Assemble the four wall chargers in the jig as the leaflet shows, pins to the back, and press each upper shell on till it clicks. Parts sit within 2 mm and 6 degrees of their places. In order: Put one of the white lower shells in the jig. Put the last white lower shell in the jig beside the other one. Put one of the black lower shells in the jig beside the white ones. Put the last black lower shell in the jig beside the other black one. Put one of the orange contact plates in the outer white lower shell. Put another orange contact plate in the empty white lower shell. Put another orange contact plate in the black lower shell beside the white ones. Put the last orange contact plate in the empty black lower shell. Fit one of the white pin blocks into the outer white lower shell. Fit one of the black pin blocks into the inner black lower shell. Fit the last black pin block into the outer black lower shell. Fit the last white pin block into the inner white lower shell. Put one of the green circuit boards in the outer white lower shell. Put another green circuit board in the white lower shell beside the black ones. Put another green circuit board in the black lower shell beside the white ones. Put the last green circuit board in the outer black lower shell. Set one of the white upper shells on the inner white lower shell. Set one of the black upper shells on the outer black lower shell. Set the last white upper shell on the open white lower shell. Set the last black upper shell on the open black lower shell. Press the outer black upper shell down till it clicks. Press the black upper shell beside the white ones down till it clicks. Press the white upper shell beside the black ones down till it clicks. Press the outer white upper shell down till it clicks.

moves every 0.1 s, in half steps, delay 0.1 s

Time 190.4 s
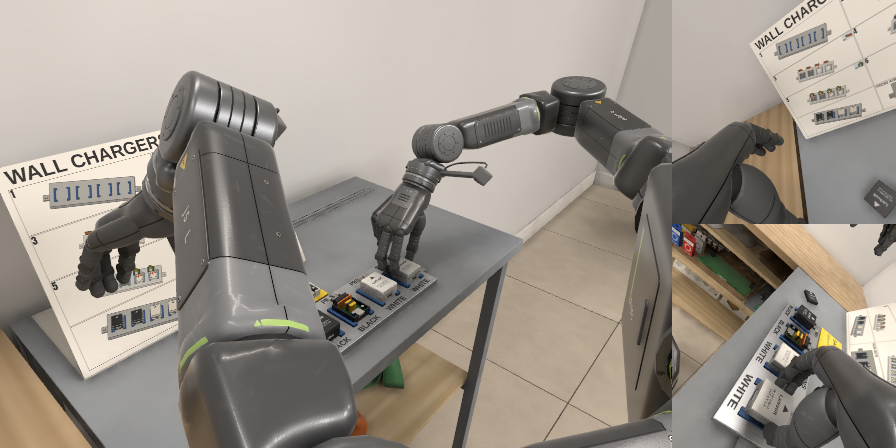C529 R529626436499600499434499425040t515517625i524572626m506572625r490542556l478542551e614566485 L453583355500600500591500458096t515512623i521394624m504394625r487393622l472396602e498557272

R502494499t500488500i500514500m500513500r500499504
R502480499i500513500m500513500r500498507l501498506
R503464505t500495500l501500504
R521446537r500500504l501500502
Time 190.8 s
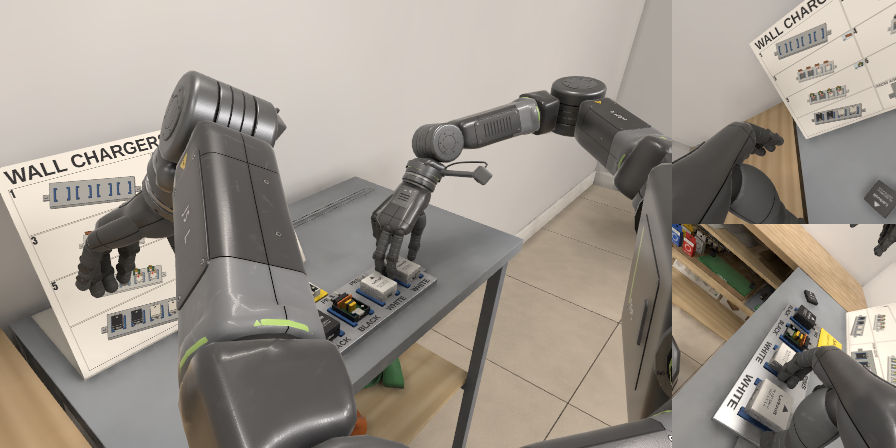C529 R529625436499600499434499425063t515507625i524586626m506584626r490541560l478540554e614566485 L453583355500600500591500458096t515512623i521394624m504394625r487393622l472396602e498557272

R541436569r500500502l500500502e562494500
R550446585502500499500r500500502
R545462574
R528482546r500500502l501500501
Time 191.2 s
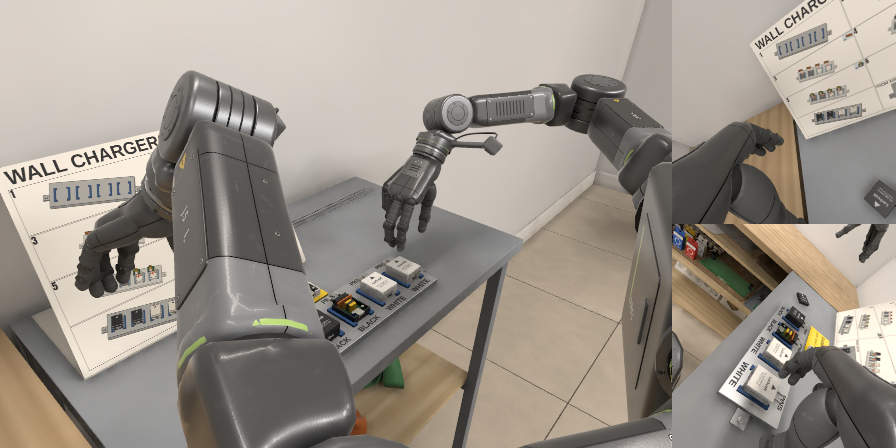C529 R535614447499600500434499425067t515506625i524588626m506588625r490540564l478540558e624565485 L453583355500600500591500458096t515512623i521394624m504394625r487393622l472396602e499557272

hold
Rl501500501
Rl500499501
hold
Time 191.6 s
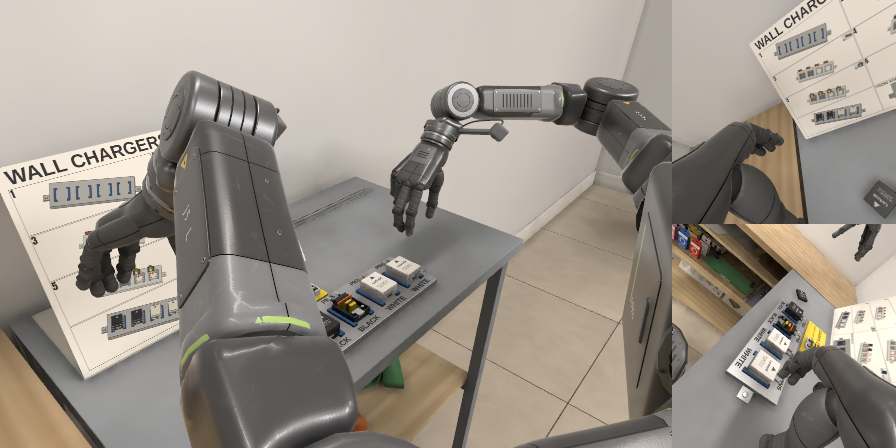C529 R538612453500600500434500425067t515506625i524588626m506588625r490540566l479540559e628566485 L453583355500600500591500458096t515512623i521394624m504394625r487393622l472396602e498557272

hold
Li501500500r500508501l500501501
Li502500500m501500500r500538496l502520507
Li502500500m502500500r502563471l505552498
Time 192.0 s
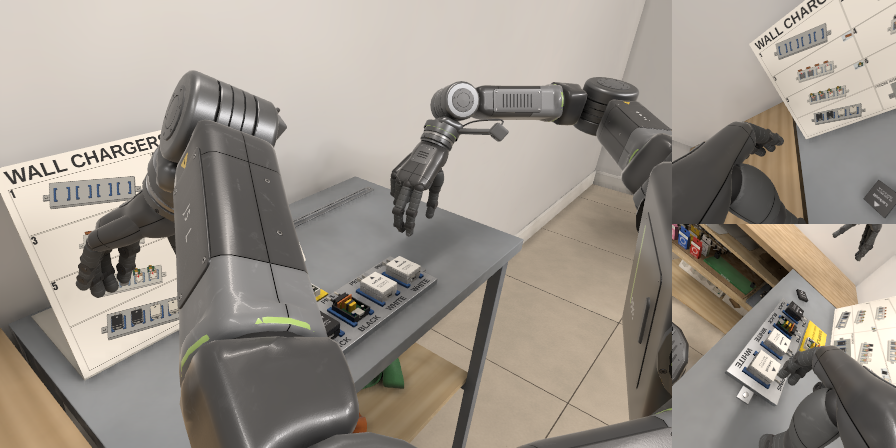C529 R538612453500600500434500425067t515506625i524588626m506588625r490540566l478539560e628566485 L453583355500600500591500458096t515512623i522395624m504394625r488399622l472397603e499557272

Lr502553450l507562471
Lr502526452l505541452
Lr501505473l502514462
Ll500500483
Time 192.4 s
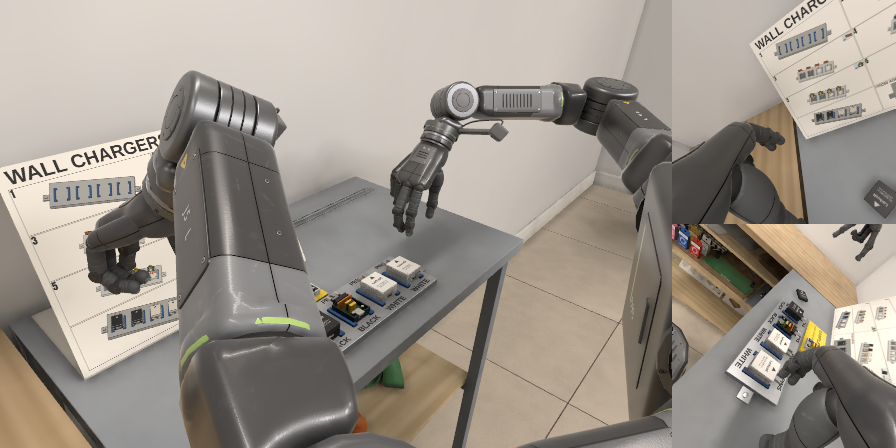C529 R538612453500600500434500425067t515506625i524588626m506588625r490540566l478539560e628566485 L453583355500600500591500458096t515512623i523394624m506394625r490460576l479462578e499557272

hold
L507512503t500495501i501509501m500506500r500499499l501499498
L520538511500494500500t500489501i501514501m500511500r500499499
L535572522500486500500t500488501i500514500m500512500
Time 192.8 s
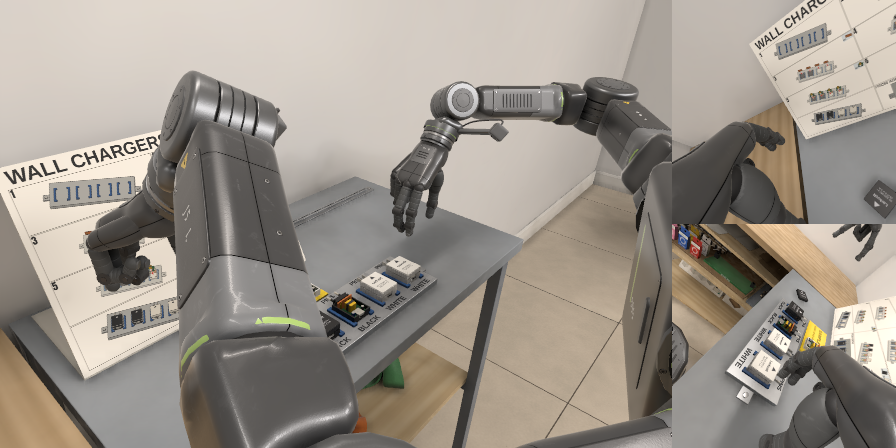C529 R538612453500600500434500425067t515506625i524588626m506588625r490540566l478539560e628566485 L453584355500600500591500458096t515511623i523397625m506395625r490460567l479461561e498557272

L548600532500476500500t500487500i500504500m500512500l500500499e486526522
L554618538500470500500t500495500i500504500m500505500e483526534
L555626539498468501500t500495500m500505500
L548614532500472500500t500491500i500506500m500503500r500500499l500500499
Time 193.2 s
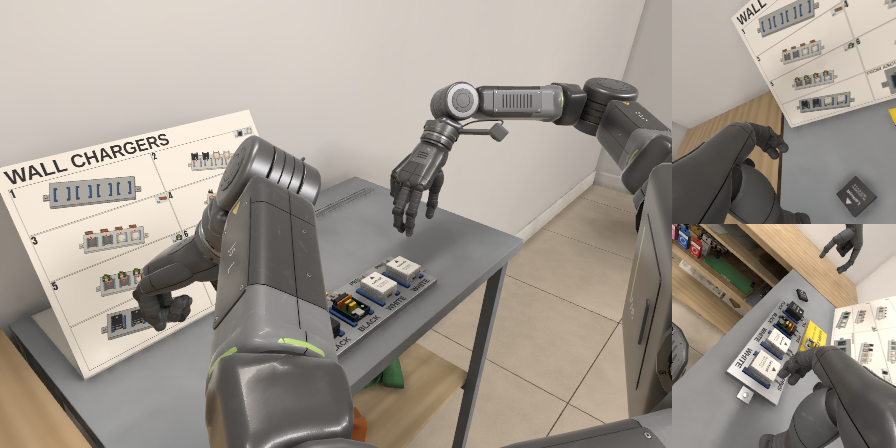C529 R538612453500600500434500425067t515506625i524588626m506588625r490540566l478539560e628566485 L462604362500600500596500473072t515496624i524410625m506410625r490460566l479461560e495563278

L533596523500480500500t500498500i500501500m500502500r500501500l501500500
L518566512500486500500r500501500l501500500
L510532503r500500501
Lr500499500
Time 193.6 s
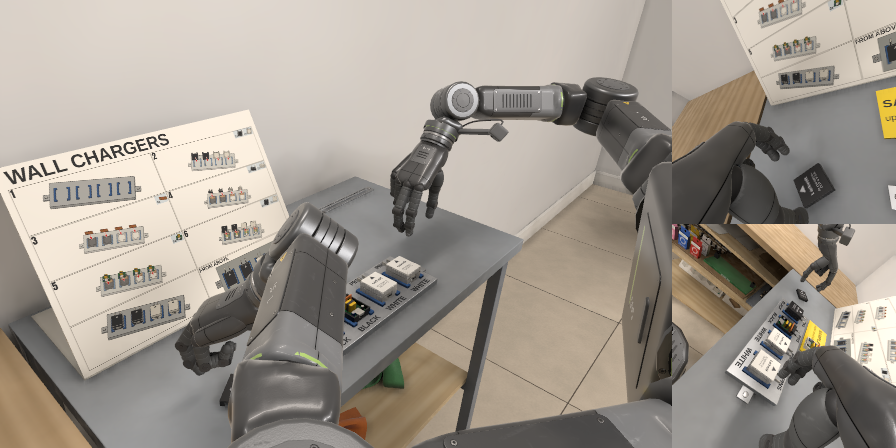C529 R538612453500600500434500425067t515506625i524588626m506588625r490540566l478539560e628566485 L468621366500600500599500485065t515493624i524413625m506412625r490460566l479461559e493569283

hold
hold
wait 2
L499498498
hold
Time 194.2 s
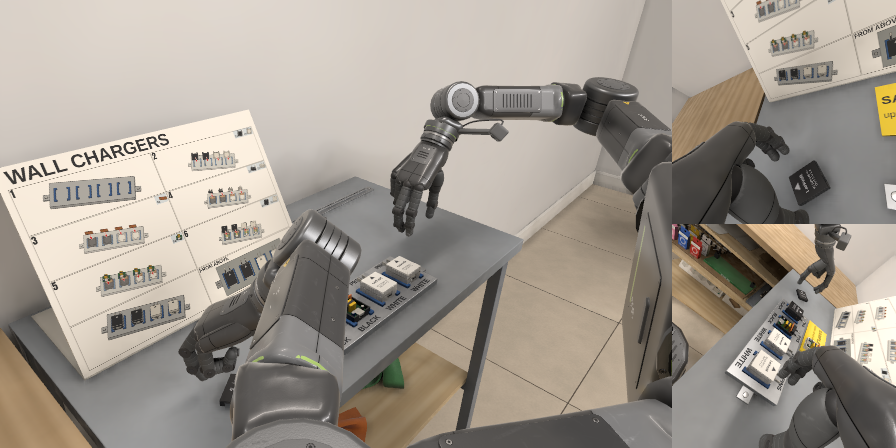C529 R538612453500600500434500425067t515506625i524588626m506588625r490540566l478539560e628566485 L468622366500600500599500486067t515494624i524412625m506412625r490460566l479461559e493570283

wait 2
L502522499t500495500i500505500m500505500
L502544499e498516504
L502552499t500495500i500505500m500505500
L500536497t500495500i500505500m501505500
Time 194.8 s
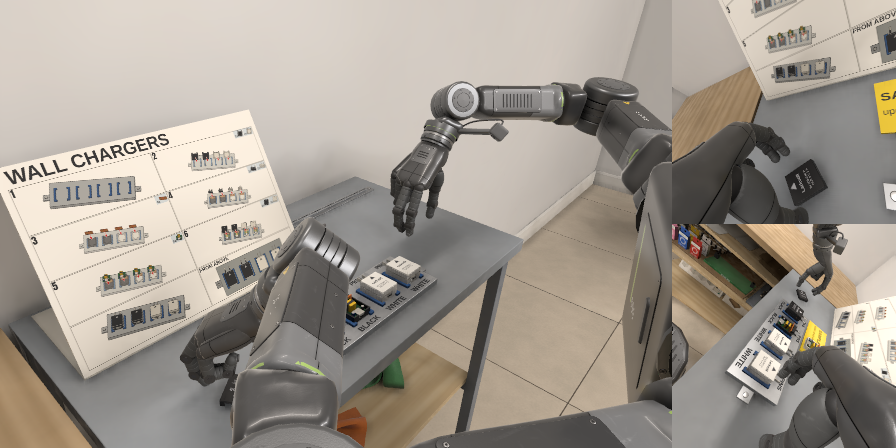C529 R538612453500600500434500425067t515506625i524588626m506588625r490540566l478539560e628566485 L468628366500600500599500486059t515490624i524417625m506416625r490460566l479461559e493572284

L500516497i500505500m501505500
Lt500496500i500505500m500505500
Lt500496500i500505500m500505500
Lt500496500i500505500m500505500
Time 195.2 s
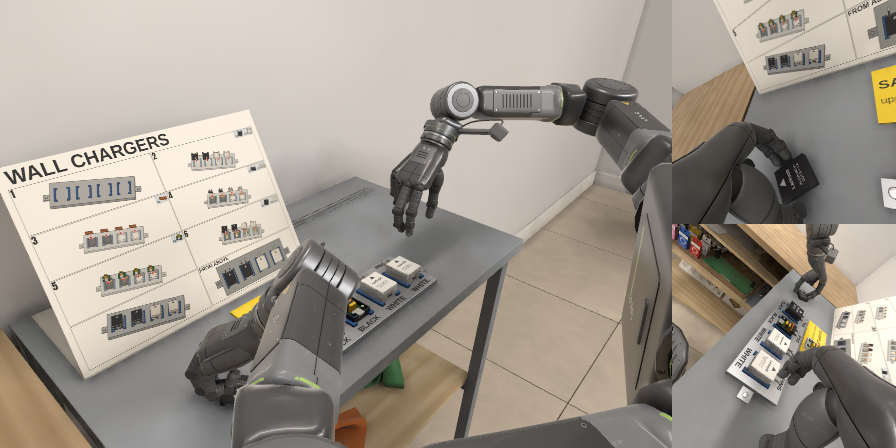C529 R538612453500600500434500425067t515506625i524588626m506588625r490540566l478539560e628566485 L468631366500600500599500486050t515486624i524422625m507421625r490460566l479461559e493573284

Lt500496500i500505500m500505500
Lt500496500i500505500m500505500
Lt500496500i500505500m500505500
Lt500501500i500505500m500505500
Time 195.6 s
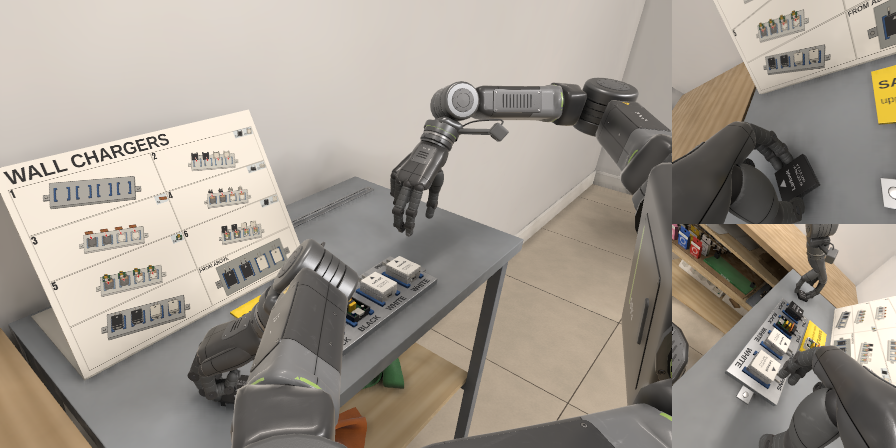C529 R538612453500600500434500425067t515506625i524588626m506588625r490540566l478539560e628566485 L468631366500600500599500486038t515481624i524428625m506428625r490460566l479461559e493573284

Lt500496499i500502499m500502499
Lt500489498i499503499m500503498r500500498l500500498
Lt501481497i499505499m500505498r500500497l500500497
Lt501482497i499507499m499507498
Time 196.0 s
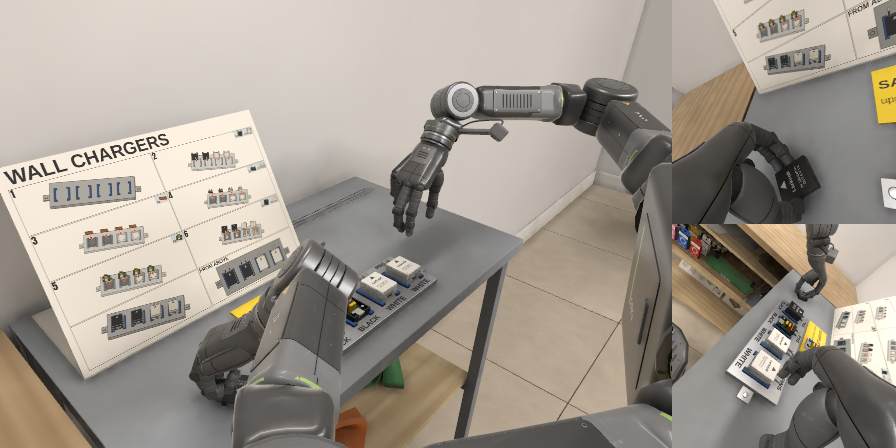C529 R538612453500600500434500425067t515506625i524588626m506588625r490540566l478539560e628566485 L468631366500600500599500486037t515481624i524430625m507430625r490460566l479461559e493573284

Lt501483497i499509498m499509498r500500497l501500497
Li499511497r500500497
L502496499l501499498
L502482499t501483496i499509498m500509497r500500497l500500498
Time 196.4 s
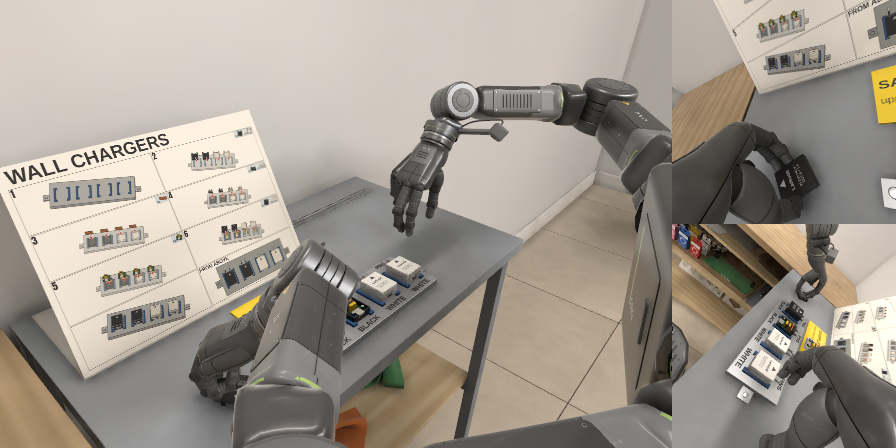C529 R538612453500600500434500425067t515506625i524588626m506588625r490540566l478539560e628566485 L468631366500600500599500486035t515480624i524430625m506430625r490460562l479461555e493573284

L503464500502504499500
L509442509502524499500t502482496r500499497l500500498
L519432521502546496500
L534440537501564494500e505472487
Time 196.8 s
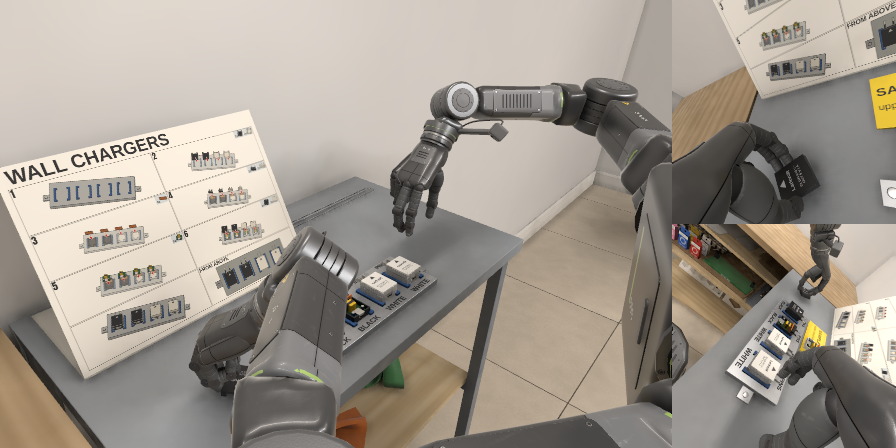C529 R538612453500600500434500425067t515506625i524588626m506588625r490540566l478539560e628566485 L469624368501600500597500477035t515480624i524430625m506430625r491459558l479460553e493570282

L543460550501574492500t501482496r499499498l500499499e502482499
L548480557501580492500e499494508
L546490558501582492500e496504515
L547496555500584493500r500498499l500499499
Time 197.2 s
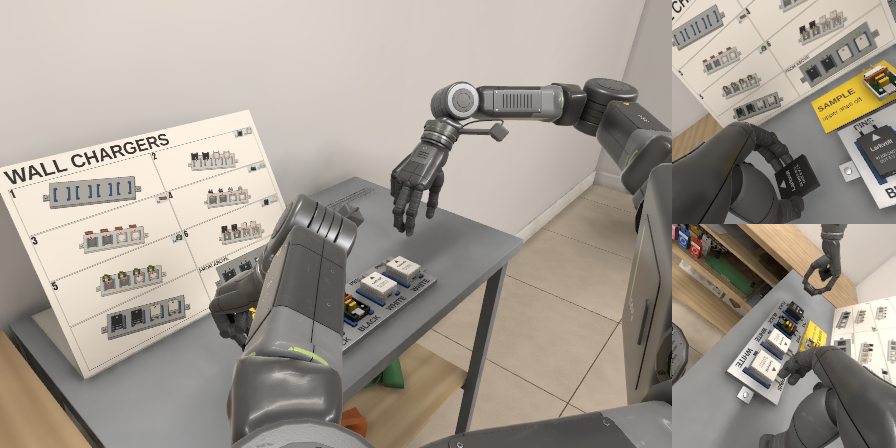C529 R538612453500600500434500425067t515506625i524588626m506588625r490540566l478539560e628566485 L476617376505600499579496439035t515480624i523430625m506430625r490458557l479460552e493567282

L545498554497584492500
L545498554497586492500
L545498554497586492500
L545498554497584495500
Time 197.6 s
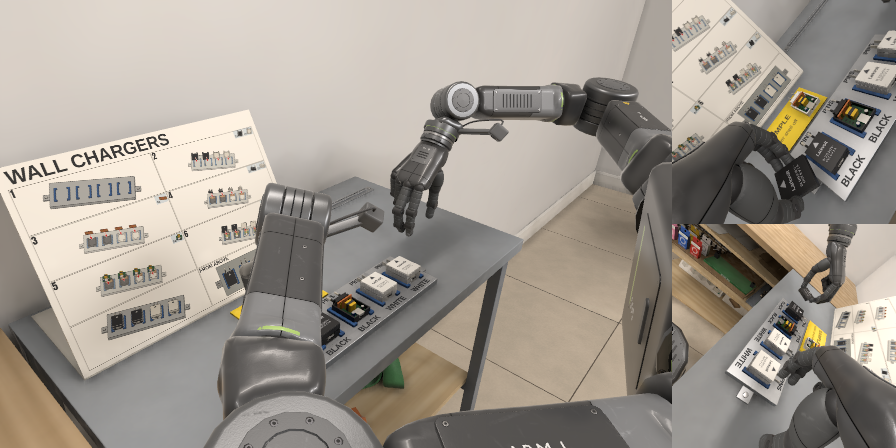C529 R538612453500600500434500425067t515506625i524588626m506588625r490540566l478539560e628566485 L486616388508599492527491404035t515480624i523430625m506430625r490457556l478459551e491570292

L548498554495584496500
L550498557495584496500e497510600
L550498557495582496500
L553500561494578499500
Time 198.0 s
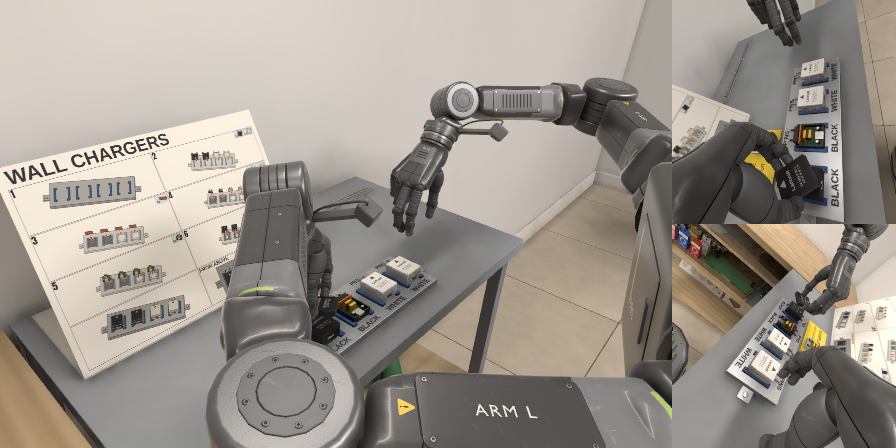C529 R538612453500600500434500425067t515506625i524588626m506588625r490540566l478539560e628566485 L495617399505599485471487405035t515480624i523430625m506430625r490457556l478459551e491573310

L554502559496572501500
L547510550496556501500
L535514536498540501500
L518510519498520501500
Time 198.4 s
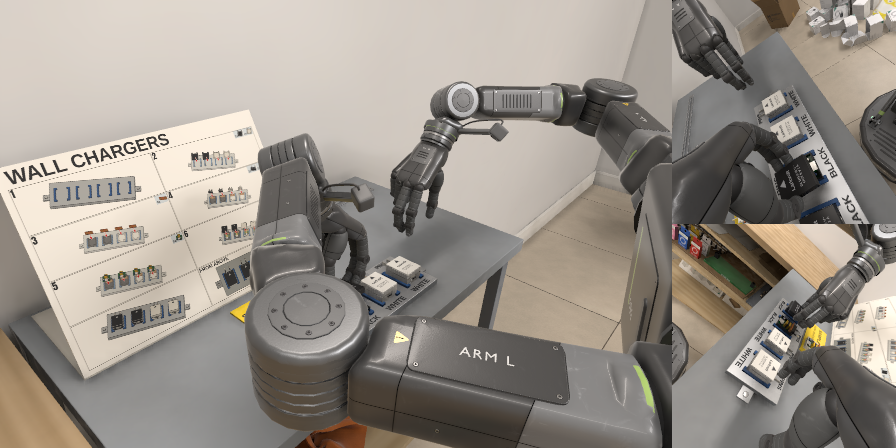C529 R538612453500600500434500425067t515506625i524588626m506588625r490540566l478539560e628566485 L503617409498598481436484425035t515480624i523430625m506430625r490457556l478459551e493575326

hold
hold
hold
L500500497
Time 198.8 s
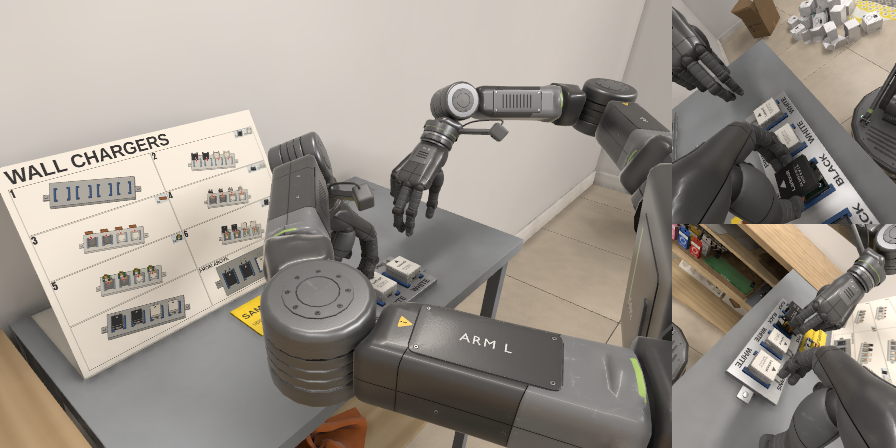C529 R538612453500600500434500425067t515506625i524588626m506588625r490540566l478539560e628566485 L505619412496598481429483431035t515480624i523430625m506430625r490457556l478459551e495575331

L502512499
L502524499e501506502
L502526499
L500516497
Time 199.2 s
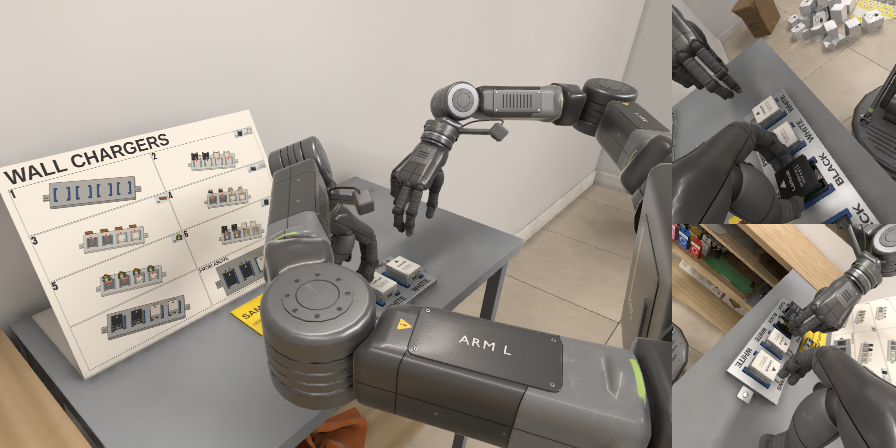C529 R538612453500600500434500425067t515506625i524588626m506588625r490540566l478539560e628566485 L506622412496598481429483431035t515480624i523430625m506430625r490457556l478459551e495576331

L498508494
L496502491
L499498491
L501496492
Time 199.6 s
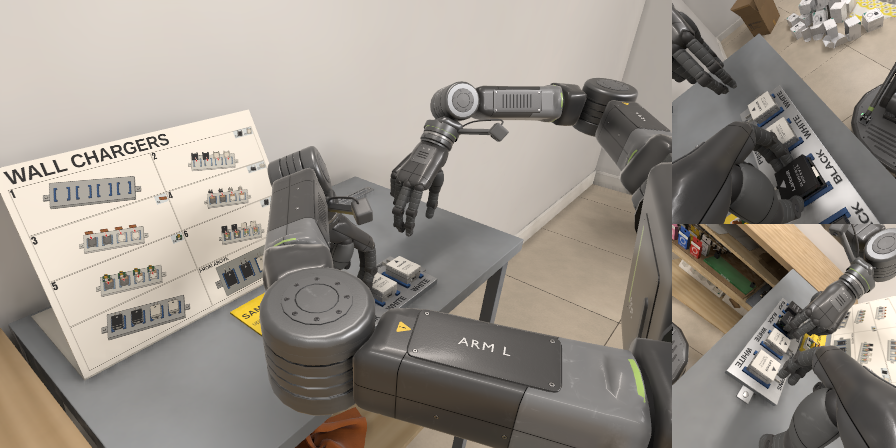C529 R538612453500600500434500425067t515506625i524588626m506588625r490540566l478539560e628566485 L505624412496598481430483431035t515480624i524430625m506430625r490457556l478459551e495577330

L501496492500500497500
L500496493500500490500
L495498493505500479500
L492498496511500470500
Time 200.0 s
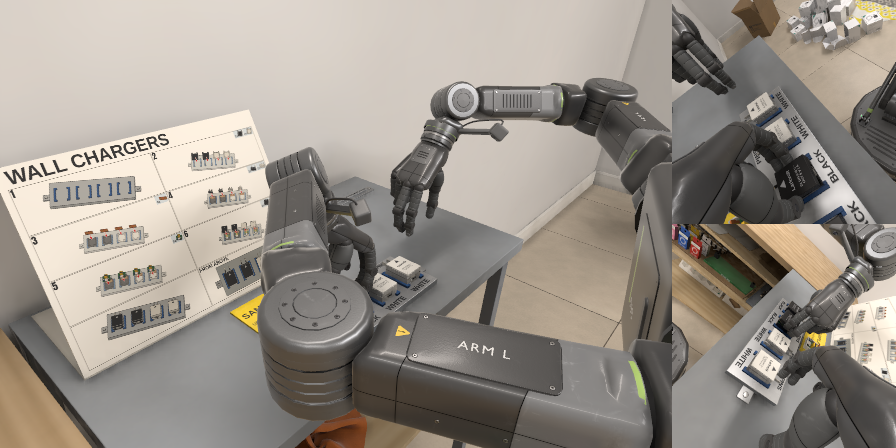C529 R538612453500600500434500425067t515506625i524588626m506588625r490540566l478539560e628566485 L505624411498598481429485431035t515480624i523430625m506430625r490457556l478459551e495578329

L494498495511494475500
L499498496507488485500
L505498497503484498500
L506500498505484504500
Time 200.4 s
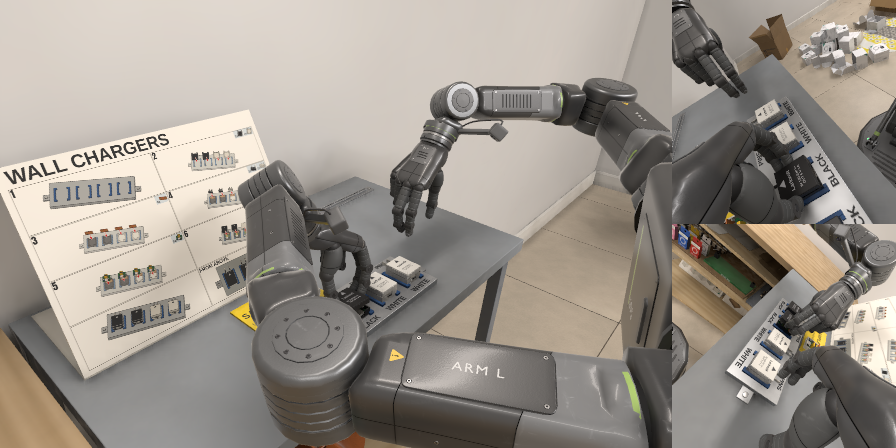C529 R538612453500600500434500425067t515506625i524588626m506588625r490540566l478539560e628566485 L505624410514598487430500428035t515480624i523430625m506430625r490457556l478459551e494583327

L505504497511496512500
L505506497517508517500
L504506495517510520500
L504502495514506517500
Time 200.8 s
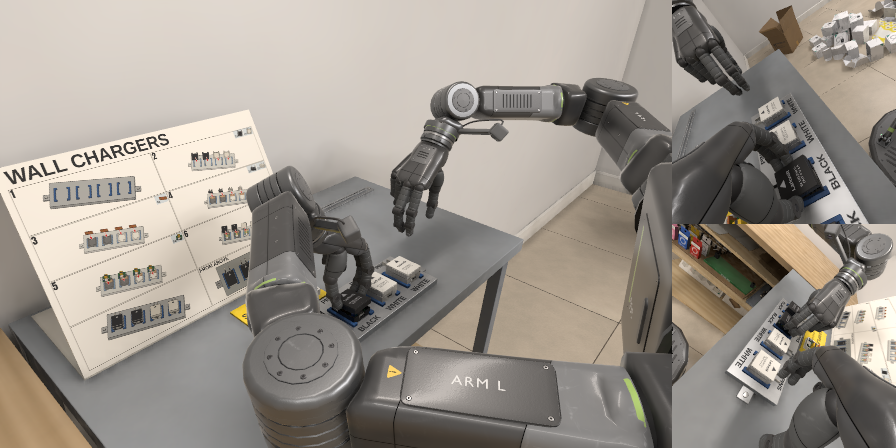C529 R538612453500600500434500425067t515506625i524588626m506588625r490540566l478539560e628566485 L505625411508599494433500426035t515480624i523430625m506430625r490457556l478459551e493584322

L502500496509502509500e497494485
hold
hold
hold
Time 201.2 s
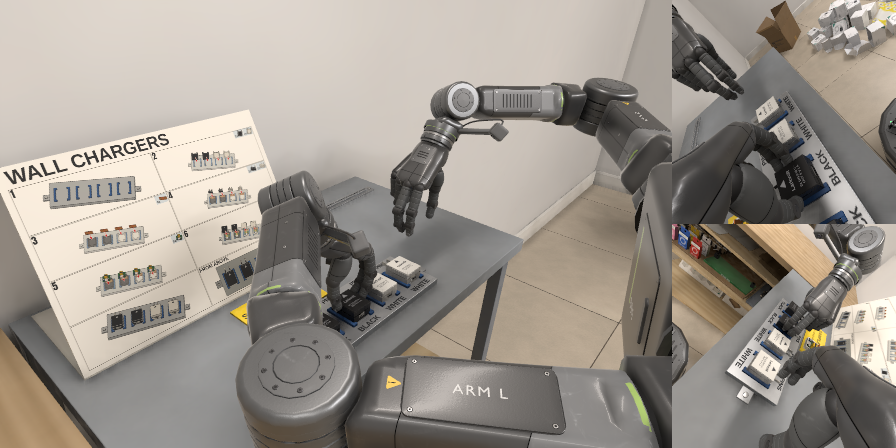C529 R538612453500600500434500425067t515506625i524588626m506588625r490540566l478539560e628566485 L505625411500600500431500428035t515480624i523430625m506430625r490457556l478459551e492583319

R504498499 Lt500483497m500508498
R516498513 L500500497t500492499i500504500m500504499
R531498530 L500500497501500502500t500501500i500499500m499500500
R546496548 Lm500499500
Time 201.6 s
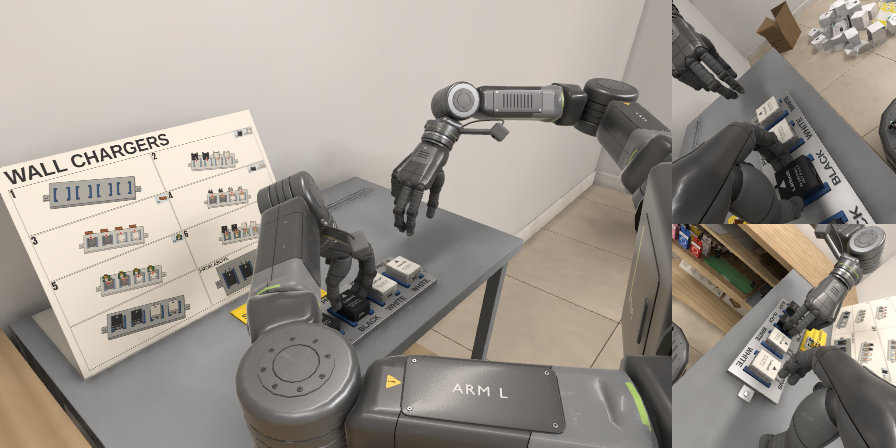C529 R539612454500600500434500425067t515506625i524588626m506588625r490540566l478539560e629566485 L505625411501600500431501428036t515480624i524430625m506430625r490457556l478459551e492583319

R556498558 Lt500501500i500498500m500498500
R554498555 L500500497t500502500i500498500m500498500
R543498543 Lt500503500i500497500m500497500
R523496523 Lt500505500i500494500m500494500r500501502l501502502
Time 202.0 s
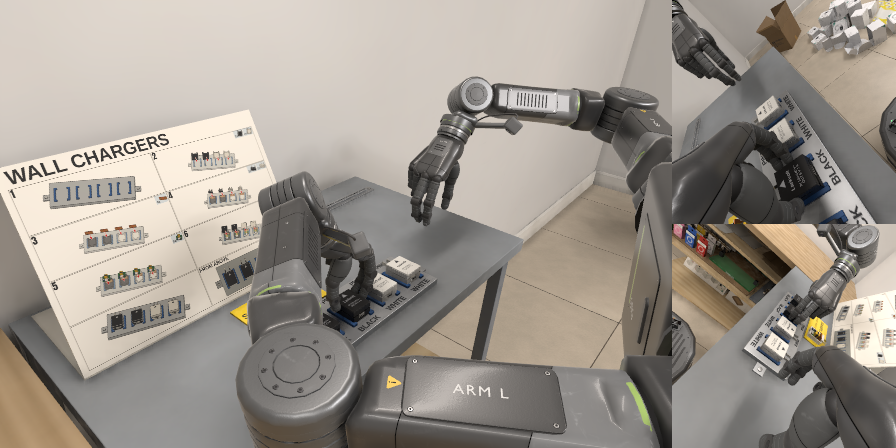C529 R550612465499600500434499425067t515506625i524588626m506588625r490540566l478539560e641571483 L505626411500600500431500428041t515483625i524427625m506427625r490457556l478459551e492583319

R510498507 L500494497t500502500r500502506l500502505
L500484497m500496500r500502504l500501504
L500470497r500503504l500499504
L503462498r500502504l501500504
